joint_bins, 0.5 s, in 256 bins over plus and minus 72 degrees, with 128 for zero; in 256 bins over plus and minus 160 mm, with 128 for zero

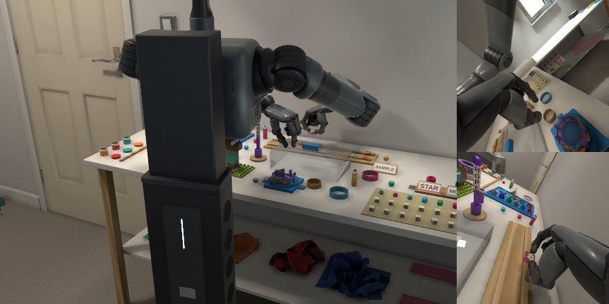R joints 35 48 -32 80 90 -64 -42, 617 -220 67, -8 14 -99, 50 86 8, 6, tips 17 29 108, 25 60 109, 6 44 68, -13 41 60. L joints 82 34 -98 124 71 -14 -2, 289 -193 148, -7 -32 -95, 35 88 -32, 9, tips 17 -28 123, 25 -64 124, 6 -43 74, -13 -41 66. Torso joints 650. Base. Camera -1179 -463 725, 88 29 -38, 30 -95 -3

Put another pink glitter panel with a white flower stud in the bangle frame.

111 140 147 147 148 128 154 0 128 128 128 128 128 128 128 128 127 128 129 127 87 133 159 134 71 103 165 24 128 128 128 128 128 128 128 128 129 128 128 128 128 128 128 128
